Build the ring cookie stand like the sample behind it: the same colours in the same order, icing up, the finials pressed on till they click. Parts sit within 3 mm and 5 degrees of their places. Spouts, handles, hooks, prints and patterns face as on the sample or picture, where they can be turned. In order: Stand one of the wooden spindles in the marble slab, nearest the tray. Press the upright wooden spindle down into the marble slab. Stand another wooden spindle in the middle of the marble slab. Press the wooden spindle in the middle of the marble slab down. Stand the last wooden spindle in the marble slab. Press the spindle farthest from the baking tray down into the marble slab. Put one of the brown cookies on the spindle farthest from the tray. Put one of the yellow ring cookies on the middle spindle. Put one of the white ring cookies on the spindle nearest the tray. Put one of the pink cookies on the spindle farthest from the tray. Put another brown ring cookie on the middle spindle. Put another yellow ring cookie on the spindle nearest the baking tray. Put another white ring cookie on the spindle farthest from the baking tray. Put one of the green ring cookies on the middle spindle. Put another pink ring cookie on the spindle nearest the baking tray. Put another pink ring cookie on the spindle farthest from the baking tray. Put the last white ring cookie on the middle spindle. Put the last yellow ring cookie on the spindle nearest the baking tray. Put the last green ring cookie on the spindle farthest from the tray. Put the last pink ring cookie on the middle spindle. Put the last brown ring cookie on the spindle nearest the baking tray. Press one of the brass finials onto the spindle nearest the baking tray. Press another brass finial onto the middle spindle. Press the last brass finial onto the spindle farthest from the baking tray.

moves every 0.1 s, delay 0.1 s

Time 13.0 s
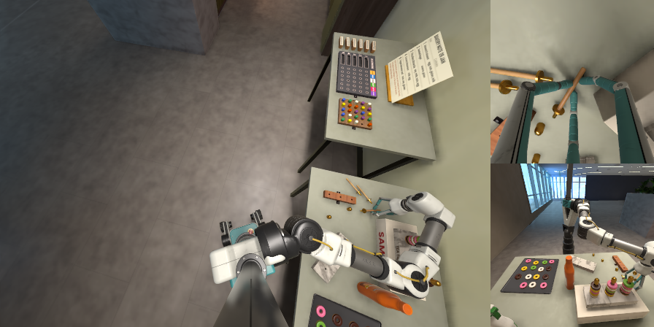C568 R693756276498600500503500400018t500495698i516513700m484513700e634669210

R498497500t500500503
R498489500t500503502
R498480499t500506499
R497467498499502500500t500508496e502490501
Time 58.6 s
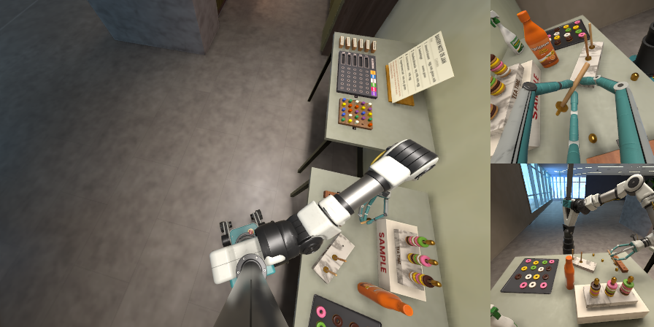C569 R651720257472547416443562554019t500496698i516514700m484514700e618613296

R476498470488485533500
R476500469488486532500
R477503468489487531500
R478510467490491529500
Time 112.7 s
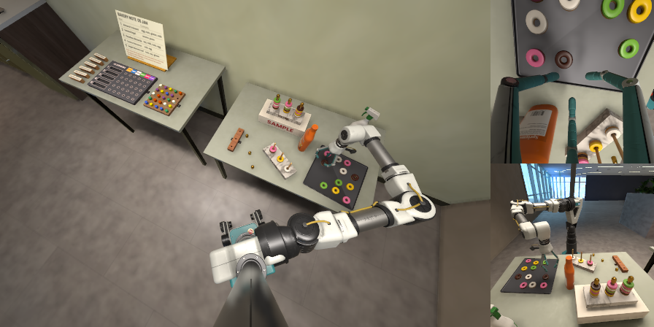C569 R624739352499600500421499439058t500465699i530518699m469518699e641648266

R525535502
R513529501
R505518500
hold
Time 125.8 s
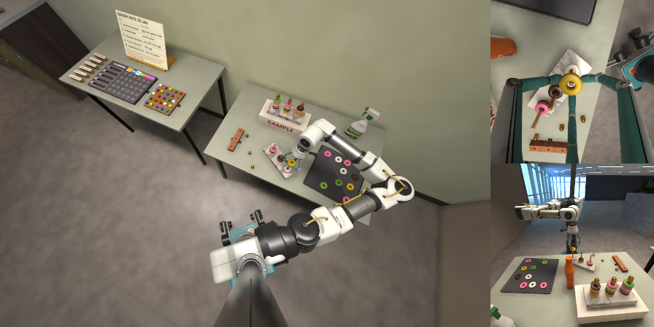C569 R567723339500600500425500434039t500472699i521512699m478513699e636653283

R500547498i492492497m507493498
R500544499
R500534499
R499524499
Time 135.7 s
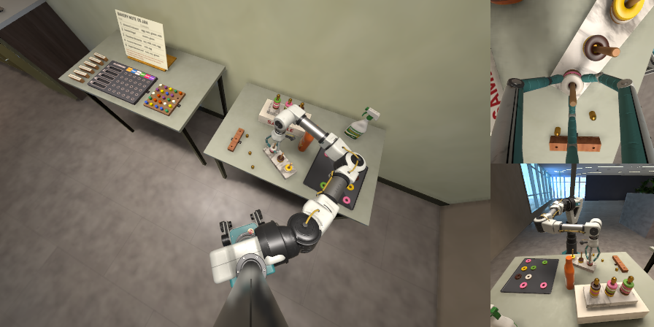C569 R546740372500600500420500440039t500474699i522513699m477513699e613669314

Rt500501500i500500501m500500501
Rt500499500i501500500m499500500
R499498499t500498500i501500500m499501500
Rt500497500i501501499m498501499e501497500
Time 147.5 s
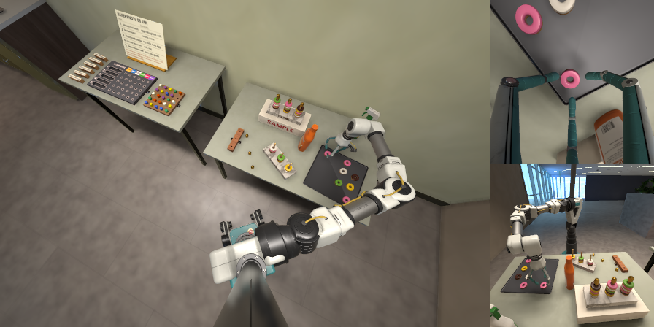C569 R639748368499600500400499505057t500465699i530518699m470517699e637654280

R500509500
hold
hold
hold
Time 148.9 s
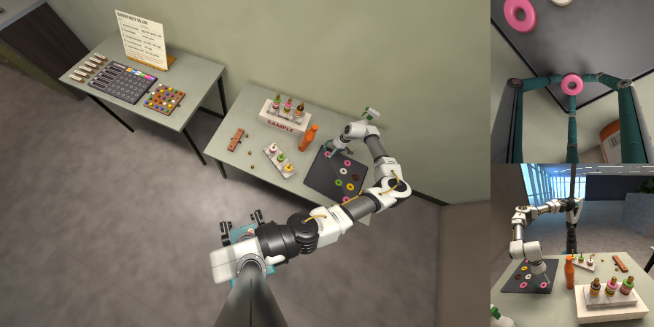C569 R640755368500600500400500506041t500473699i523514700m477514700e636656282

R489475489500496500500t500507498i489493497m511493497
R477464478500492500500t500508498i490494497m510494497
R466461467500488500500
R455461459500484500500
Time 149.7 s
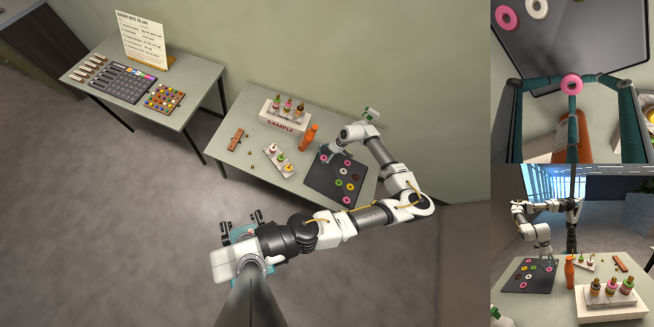C569 R621738353501600501402501482039t500473699i522513699m478513699e640647267

R434464467499480501500
R433465472499480501500
R431465476499480500500
R429466482499479500500
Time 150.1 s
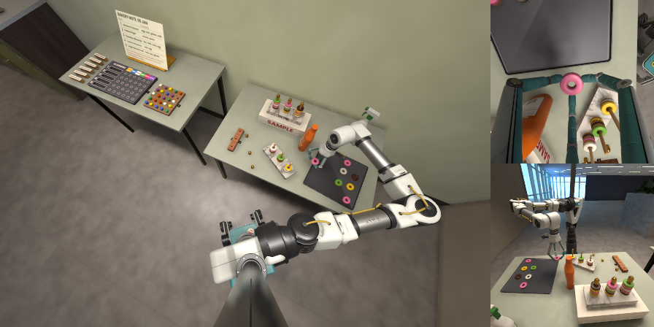C569 R602728343500600501407501462039t500473699i522513699m478513699e641645263

R428469486499479500500
R428477491500480501500
R431486494500481501500
R443496497500485501500i491493497
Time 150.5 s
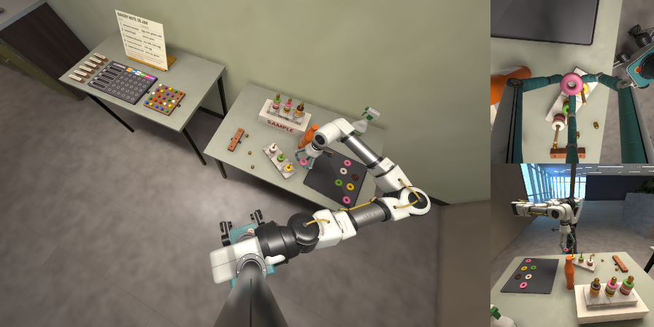C569 R580719339500600500418501443039t500473699i522513699m478513699e640648271

R457502498500489500500
R475504499
hold
hold
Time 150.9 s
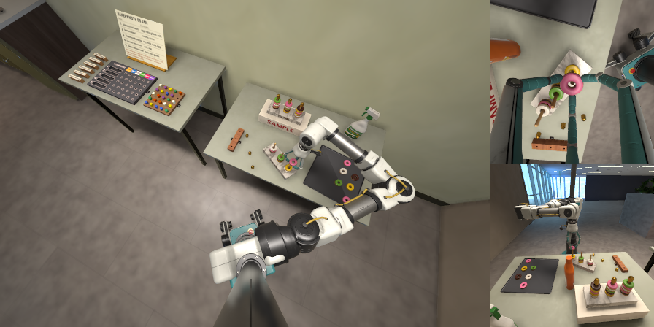C569 R568720339500600500425501434039t500473699i522512699m478513699e636653282

hold
hold
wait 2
R499509498
R498520498
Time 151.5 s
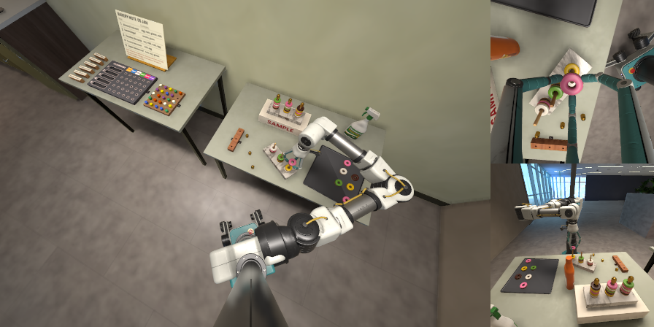C569 R567720339500600500425500434039t500473699i522512699m478513699e636653283

R498533498
R499540498
R499541499m508494498
R499538499
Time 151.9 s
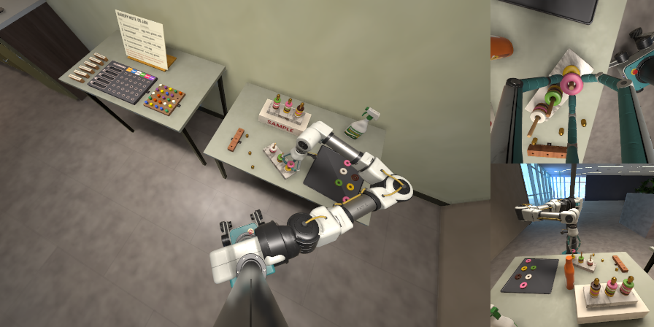C569 R567730339500600500425500434039t500473699i522512699m478513699e636654283

R499529499
R499520499
hold
hold
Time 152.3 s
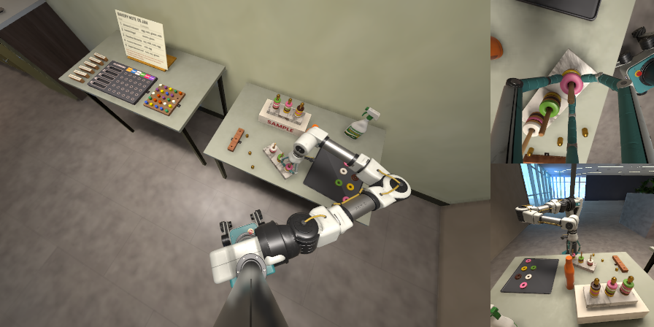C569 R567739339500600500425500434039t500473699i522512699m477513699e636656284

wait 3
Rt500504499i496497499m504497499
Rt500501500i500500501m500500501
Rt500499500i501500500m499500500
Rt500498500i501501500m499501500
Rt500498500i502501499m498501499
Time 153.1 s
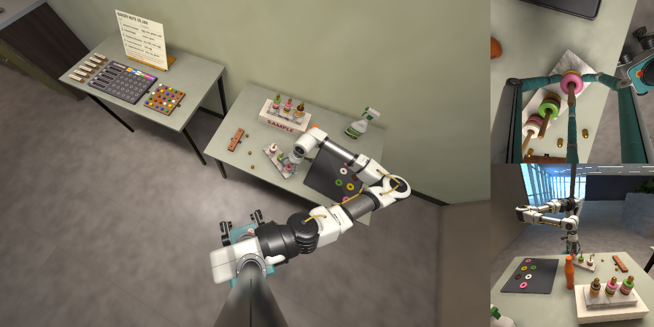C569 R567740339500600500425500434042t500472699i523513700m476513700e636656284

R499498499t500497500i502501500m498501500
R499497499t500494500i506504500m494503500
R499494499t500495500i506503500m495503500
R499481498
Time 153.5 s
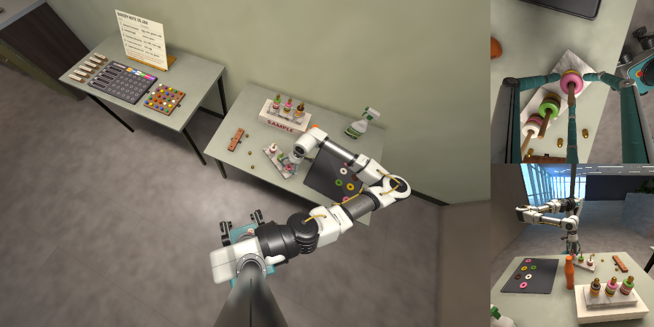C569 R567739339500600500425500434052t500466699i528516699m472516699e636656284

R500465499i502501500
R501447499m499501500
R503437499
R514443500500502500500
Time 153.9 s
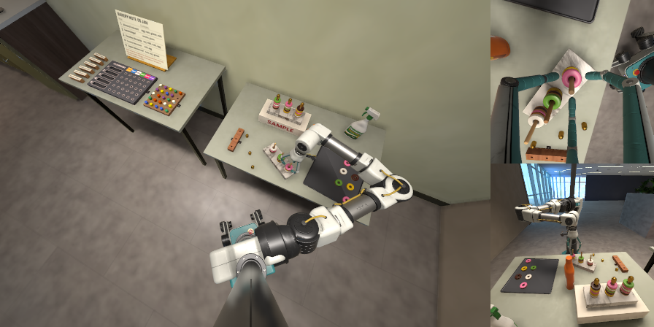C569 R567732339500600500425500434057t500465699i530517699m470517699e636655283

R527456502499504500500
R545478504499507500500
R559497506499508500500e514486460
R569510507500510500500e512485457
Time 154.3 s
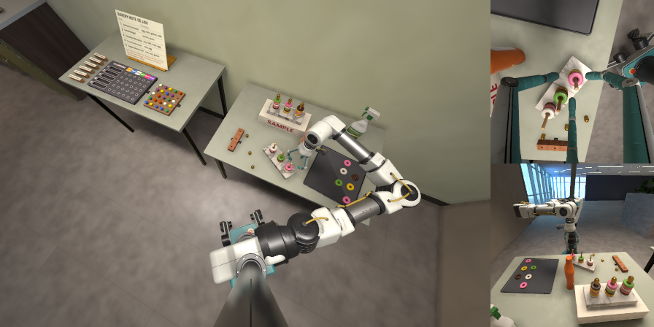C569 R576717340500600500422500437058t500465699i531517699m469518699e638651279

R573517508500511500500
R574520508501511500500
R574522508501511499500
R575522508501511499500
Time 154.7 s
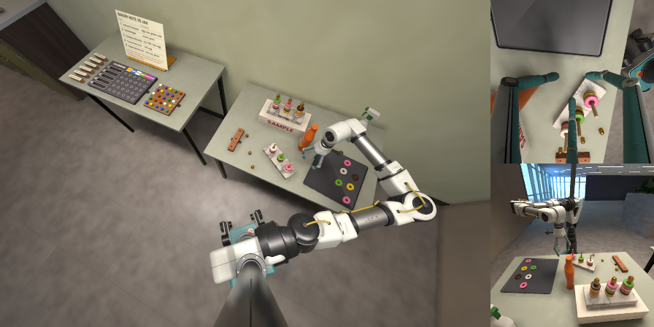C569 R597722343499600499416499446058t500465699i531517699m469518699e641647266

R575522508501511499500
R575522508500511499500
R575522507500511499500e501500494
R574521507500511499500e500502500
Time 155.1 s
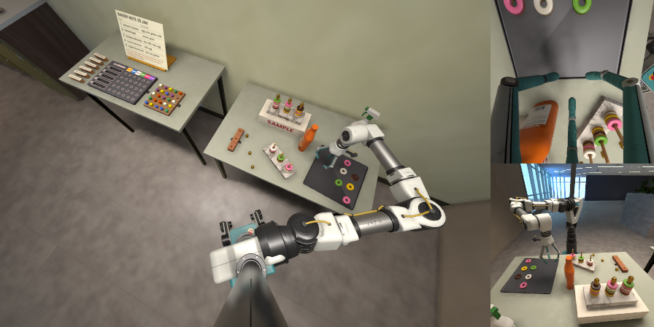C569 R620730346499600499410499456058t500465699i531517699m469518699e642643260

R574521508501511499500e500506504
R575521508501511499500
R574521508501511499500
R574522508501511499500
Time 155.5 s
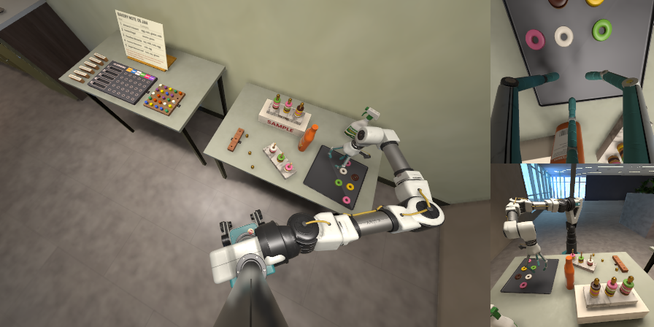C569 R642736349499600500406499467058t500465699i531517699m469518699e642644260

R571523507501510499500
R561525506501509499500
R548527504500507499500
R531527502
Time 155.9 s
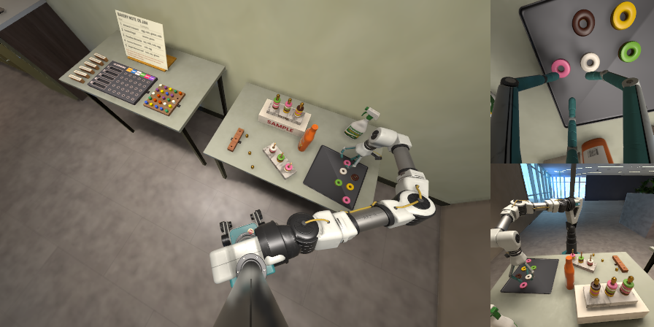C569 R663744351499600500403499477058t500465699i531517699m469518699e641647266

R517524501
R506517499
hold
R499503499
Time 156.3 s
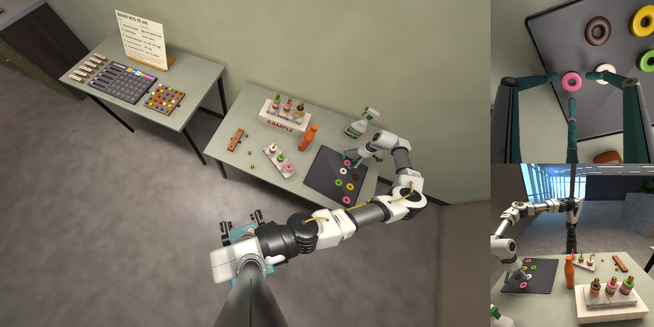C569 R669752352500600499402499479058t500465699i531517699m469518699e639650271

hold
hold
hold
R499503499t500502500i498499500m502499500
R499507499t500504500i496498500m504498500
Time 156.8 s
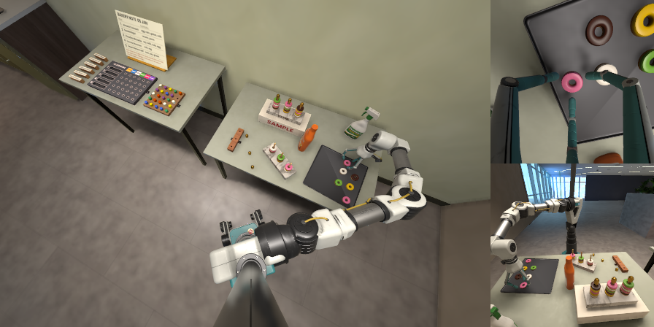C569 R669752352500600500402500479058t500465699i531517699m469518699e639651271

R499509499
R499507498t500504500i496498500m504498500
Rt500504500i496498500m504498500
Rt500504500i496498500m504498500
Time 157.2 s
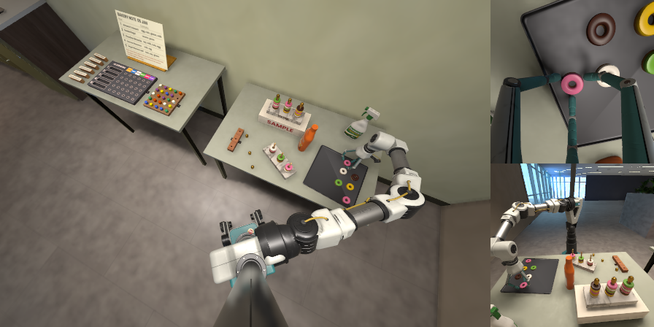C569 R669755352500600499402500479049t500469699i527515699m473516699e639651272

R499499499t500504500i496498500m504498500
R499496499t500504500i496498500m504498500
R497485498t500501500i497498500m503498500
R492472496t500505499i492495498m508495498
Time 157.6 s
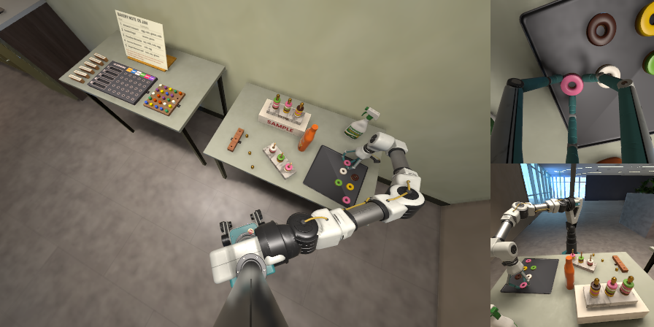C569 R669755352500600500402500479041t500473699i523514700m477514700e639651272

R481463492501499500500t500507498i490493497m510493497
R466461487500497500500i490494497m510494497e505488475
R452466482500496500500
R440471479500494500500t500507498
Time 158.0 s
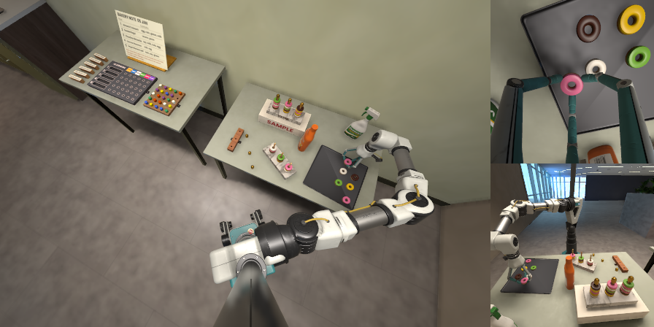C569 R664746350500600500402500478039t500473699i522513699m478513699e640648267

R433475479500494500500
R429477480500493501500
R427478483500493501500
R427478487499493501500e501498491
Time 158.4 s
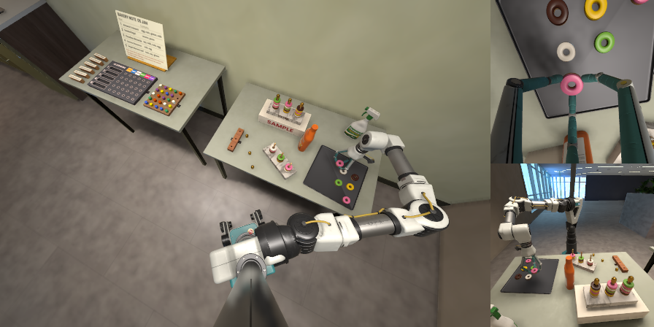C569 R644738344501600501404501472039t500474699i522513699m478513699e642643257

R427477491499493501500
R426477494499493501500
R426477498500493501500
R426477501500493500500
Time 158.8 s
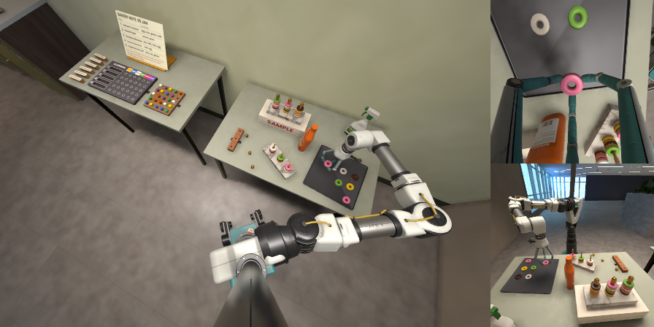C569 R622732342500600500406500465039t500474699i522513699m478513699e642642255

R427477505500493500500
R427477509500493500500
R428477514500493500500
R429477517500493501500
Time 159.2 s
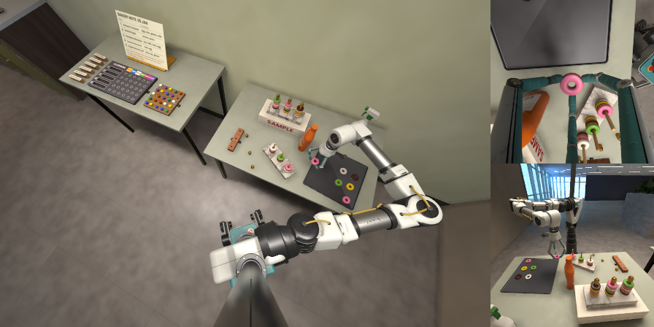C569 R601726344501600500409501458039t500474699i522513699m478513699e641644263

R430478521500493501500
R431480524500493500500
R432484528500492500500
R432488532500492500500
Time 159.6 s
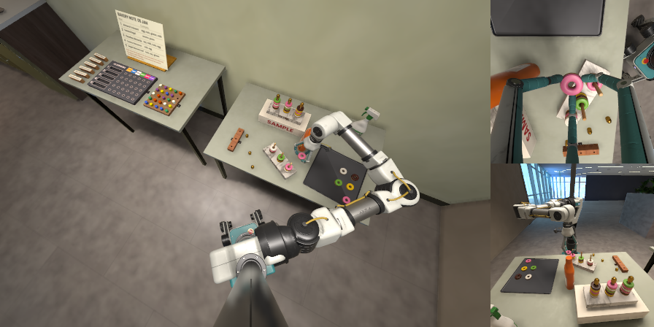C569 R580719350500600500413500451039t500474699i522513699m478513699e637652279

R434493536500493500500e461523567
R435496539500493500500
R439498540500494500500
R444501538501494500500
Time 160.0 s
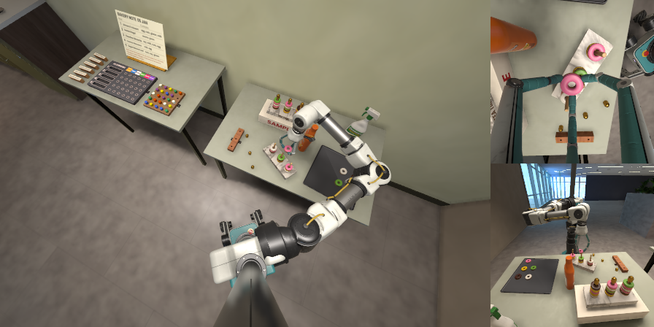C569 R560717361500600500417500445039t500474699i522513699m478513699e626660300

R456504531501495500500i491494497m509493497
R468506522
R482505512
R491503505
